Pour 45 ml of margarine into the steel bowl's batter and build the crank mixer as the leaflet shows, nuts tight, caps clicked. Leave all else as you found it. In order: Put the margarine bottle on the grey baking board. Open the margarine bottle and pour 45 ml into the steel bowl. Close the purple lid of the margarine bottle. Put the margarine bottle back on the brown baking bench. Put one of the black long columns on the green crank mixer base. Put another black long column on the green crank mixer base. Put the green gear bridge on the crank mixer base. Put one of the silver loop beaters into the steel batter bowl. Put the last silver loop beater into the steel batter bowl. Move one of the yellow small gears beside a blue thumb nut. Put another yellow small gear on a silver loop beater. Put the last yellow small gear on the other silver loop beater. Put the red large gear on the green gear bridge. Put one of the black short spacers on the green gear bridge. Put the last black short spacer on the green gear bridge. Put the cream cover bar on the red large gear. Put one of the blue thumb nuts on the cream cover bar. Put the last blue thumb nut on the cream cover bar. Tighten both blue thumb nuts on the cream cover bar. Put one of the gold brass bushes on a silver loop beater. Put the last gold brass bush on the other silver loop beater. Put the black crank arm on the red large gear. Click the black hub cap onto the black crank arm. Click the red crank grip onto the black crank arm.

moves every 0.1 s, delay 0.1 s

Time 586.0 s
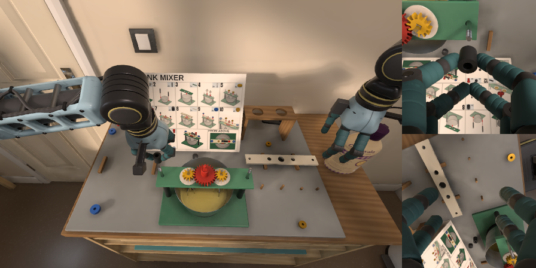C551 R583595322500600500466500406065t518459631i519541631m481541631r481459631e623551258 L472599319500597525400500502013t519513630i519484631m481495627r481506628e398553289 E500550

hold
hold
hold
hold
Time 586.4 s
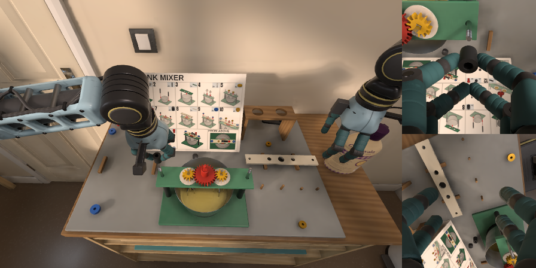C551 R583595322500600500466500406065t518459631i519541631m481541631r481459631e623551258 L472599319500597525400500502013t519514631i519485631m481495627r481506628e398553289 E500550

hold
hold
hold
hold
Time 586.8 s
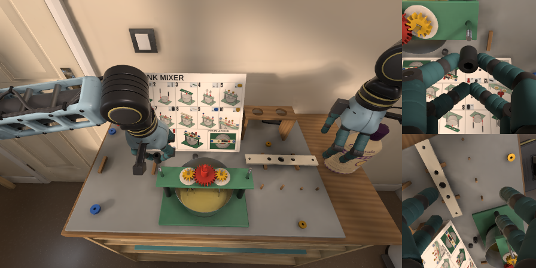C551 R583595322500600500466500406065t518459631i519541631m481541631r481459631e623551258 L472599319500597525400500502013t519514631i519485631m481495627r481506628e398553289 E500550

L498507497498500498500
L498514495496500497500
L497516495
L498512497
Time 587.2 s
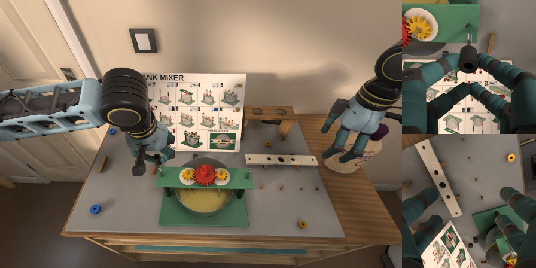C551 R583595322500600500466500406065t518459631i519541631m481541631r481459631e623551258 L472602318502598522400502502013t519514631i519485631m481495627r481506628e396555288 E500550

L499509498
L500507498
hold
L499502499
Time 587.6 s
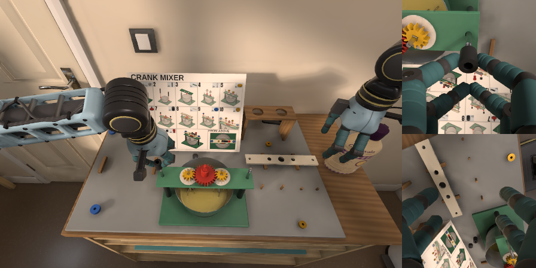C551 R583595322500600500466500406065t518459631i519541631m481541631r481459631e624551258 L472606318503598521400502502013t519514631i519485631m481495627r481506628e396556287 E500550

hold
hold
hold
hold
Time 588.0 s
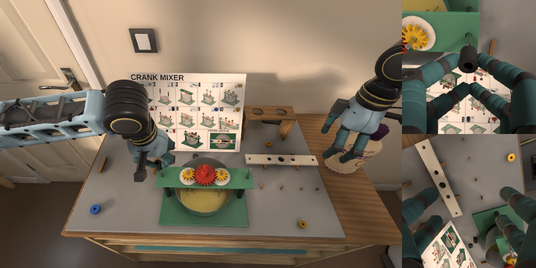C551 R583595322500600500466500406065t518459631i519541631m481541631r481459631e623551258 L472606318503598521400502502013t519514631i519485631m481495627r481506628e396556287 E500550

hold
hold
L499501499
L500509498500500499500
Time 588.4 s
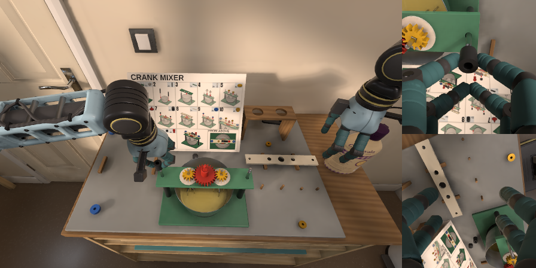C551 R583595322500600500466500406065t518459631i519541631m481541631r481459631e623551258 L472606318503598521400502502013t519514631i519485631m481495627r481506628e396556287 E500550

L500518498
L500523498
L499521499
L499514499
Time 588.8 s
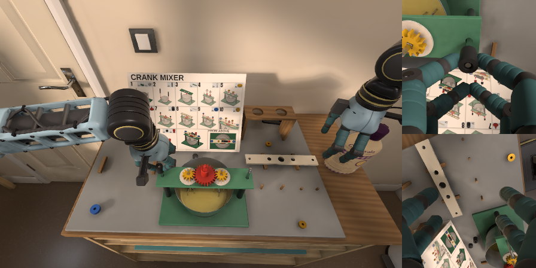C551 R583595322500600500466500406065t518459631i519541631m481541631r481459631e623551258 L472612318503598521400503502013t519514631i519485631m481495627r481506628e396559287 E500550

hold
hold
hold
hold
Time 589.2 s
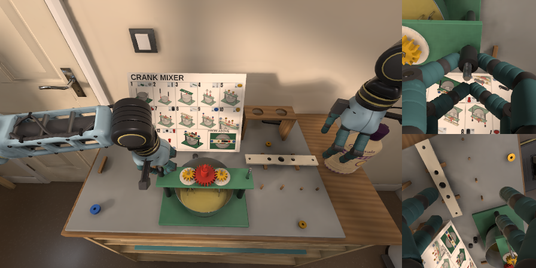C551 R583595322500600500466500406065t518459631i519541631m481541631r481459631e623551257 L472615318503598521400503502013t519514631i519485631m481495627r481506628e396560287 E500550

hold
hold
hold
L500501498
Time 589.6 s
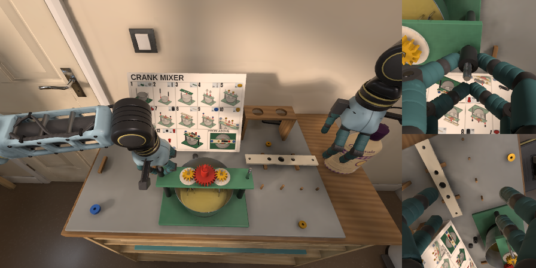C551 R583595322500600500466500406065t518459631i519541631m481541631r481459631e623551258 L472615318503598521400503502013t519514631i519485631m481495627r481506628e396560287 E500550

L500503498e501498501
L499504499
L499505499
L499505499
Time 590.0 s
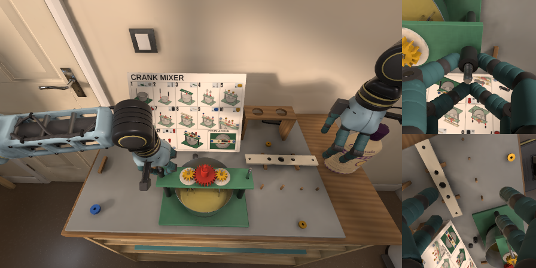C551 R583595322500600500466500406065t518459631i519541631m481541631r481459631e623551257 L472616318503598521400503502013t519514631i519485631m481495627r481506628e396560287 E500550

L499505498
L499504498
hold
hold
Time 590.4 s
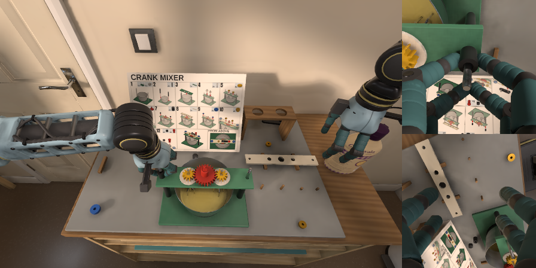C551 R583595322500600500466500406065t518459631i519541631m481541631r481459631e623551258 L472618318503598521400503502013t519514631i519485631m481495627r481506628e396560287 E500550

hold
hold
hold
hold
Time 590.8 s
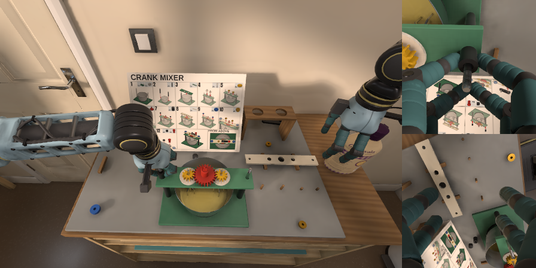C551 R583595322500600500466500406065t518459631i519541631m481541631r481459631e623551257 L472618318503598521400503502013t518514631i519485631m481495627r481506628e396560286 E500550

hold
hold
hold
hold
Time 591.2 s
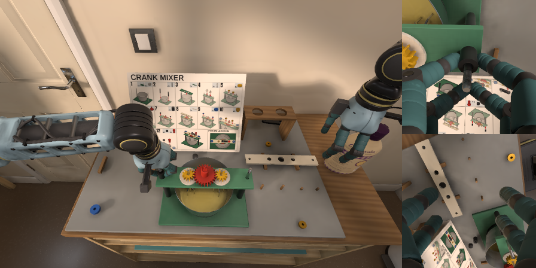C551 R583595322500600500466500406065t518459631i519541631m481541631r481459631e623551257 L472618318503598521400503502013t518514631i519485631m481495627r481506628e396560286 E500550

hold
hold
hold
hold
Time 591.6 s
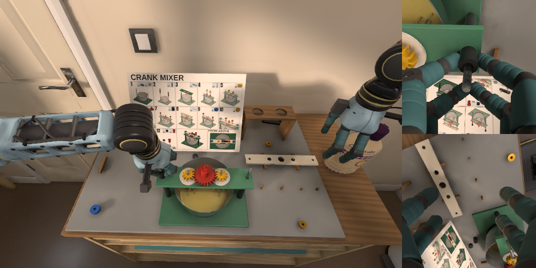C551 R583595322500600500466500406065t518459631i519541631m481541631r481459631e623551257 L472618318503598521400503502013t518514631i519485631m481495627r481506628e396560286 E500550

hold
hold
hold
hold
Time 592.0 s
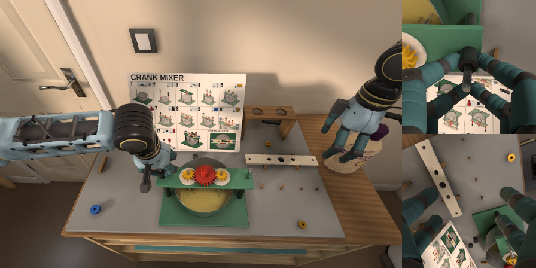C551 R583595322500600500466500406065t518459631i519541631m481541631r481459631e623551257 L472618318503598521400503502013t518514631i519485631m481495627r481506628e396560286 E500550

hold
hold
hold
hold
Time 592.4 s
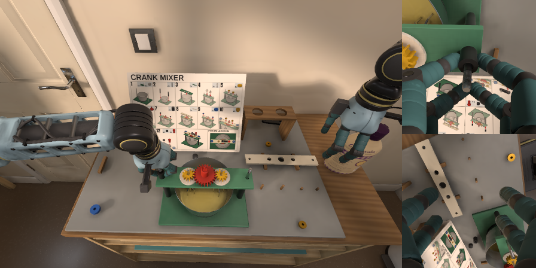C551 R583595322500600500466500406065t518459631i519541631m481541631r481459631e623551257 L472618318503598521400503502013t518514631i519485631m481495627r481506628e396560286 E500550

hold
hold
hold
hold
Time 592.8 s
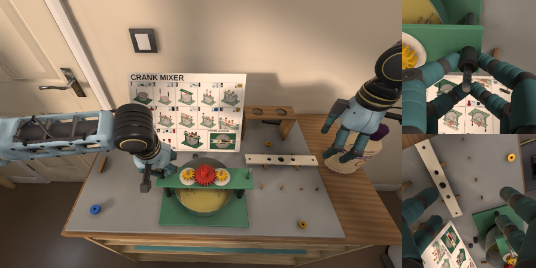C551 R583595322500600500466500406065t518459631i519541631m481541631r481459631e623551257 L472618318503598521400503502013t518514631i519485631m481495627r481506628e396560286 E500550

hold
hold
hold
hold
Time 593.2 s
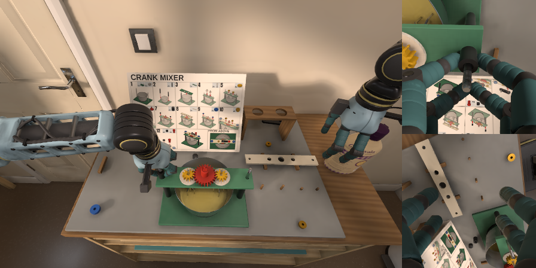C551 R583595322500600500466500406065t518459631i519541631m481541631r481459631e623551257 L472618318503598521400503502013t518514631i519485631m481495627r481506628e396560286 E500550

hold
hold
hold
hold
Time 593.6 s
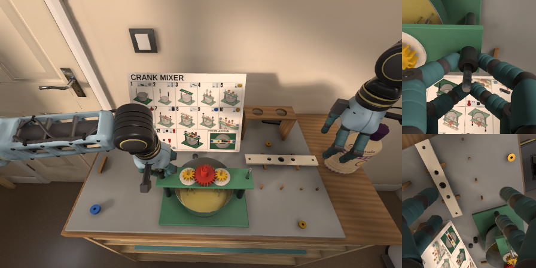C551 R583595322500600500466500406065t518459631i519541631m481541631r481459631e623551257 L472618318503598521400503502013t518514631i519485631m481495627r481506628e396560286 E500550

hold
hold
hold
hold
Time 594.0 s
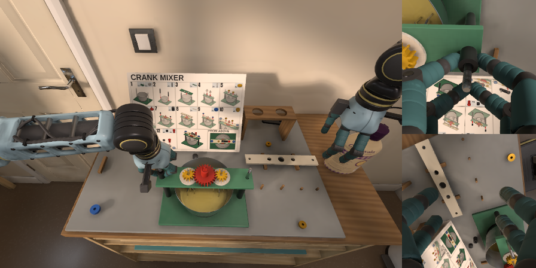C551 R583595322500600500466500406065t518459631i519541631m481541631r481459631e623551257 L472618318503598521400503502013t518514631i519485631m481495627r481506628e396560286 E500550

hold
hold
hold
hold
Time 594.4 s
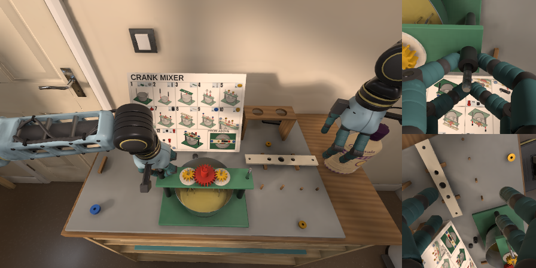C551 R583595322500600500466500406065t518459631i519541631m481541631r481459631e623551257 L472618318503598521400503502013t518514631i519485631m481495627r481506628e396560286 E500550

hold
hold
hold
hold
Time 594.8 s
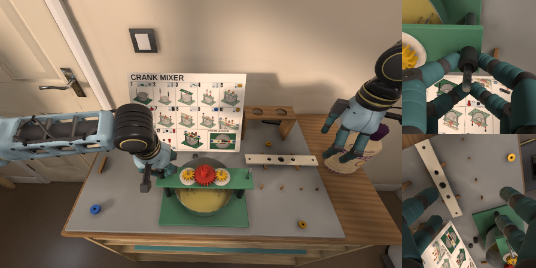C551 R583595322500600500466500406065t518459631i519541631m481541631r481459631e623551257 L472618318503598521400503502013t518514631i519485631m481495627r481506628e396560286 E500550

hold
hold
hold
hold
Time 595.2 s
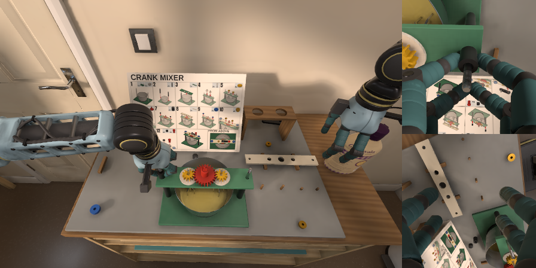C551 R583595322500600500466500406065t518459631i519541631m481541631r481459631e623551257 L472618318503598521400503502013t518514631i519485631m481495627r481506628e396560286 E500550

hold
hold
hold
Li500522489
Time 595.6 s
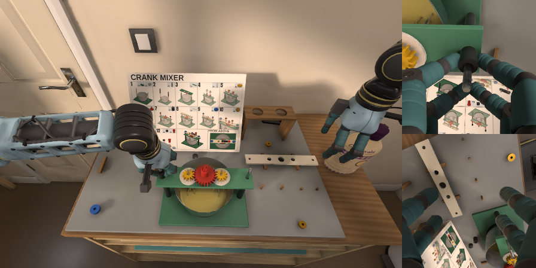C551 R583595322500600500466500406065t518459631i519541631m481541631r481459631e623551257 L472618318503598521400503502013t518514631i519485631m481495627r481506628e396560286 E500550

hold
hold
hold
L499500499
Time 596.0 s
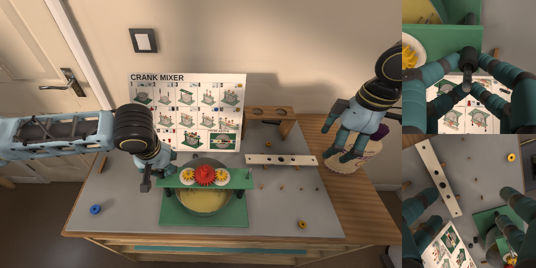C551 R583595322500600500466500406065t518459631i519541631m481541631r481459631e623551257 L472618318503598521400503502013t518514631i519485631m481495627r481506628e396560286 E500550

hold
hold
hold
hold
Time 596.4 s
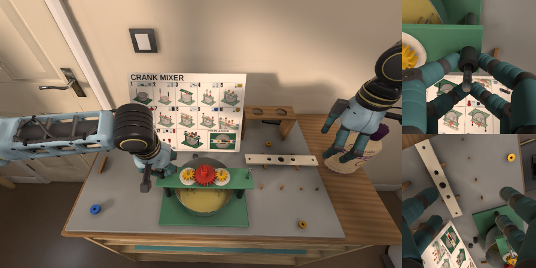C551 R583595322500600500466500406065t518459631i519541631m481541631r481459631e623551257 L472618318503598521400503502013t518514631i519485631m481495627r481506628e396560287 E500550

hold
hold
hold
hold
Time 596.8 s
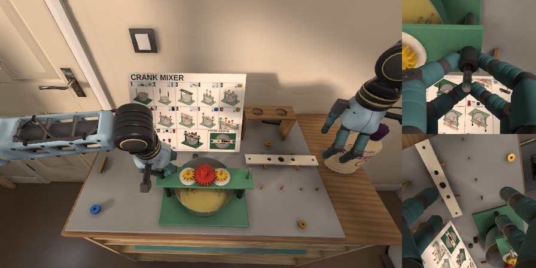C551 R583595322500600500466500406065t518459631i519541631m481541631r481459631e623551257 L472618318503598521400503502013t518514631i519485631m481495627r481506628e396560287 E500550

hold
hold
hold
hold
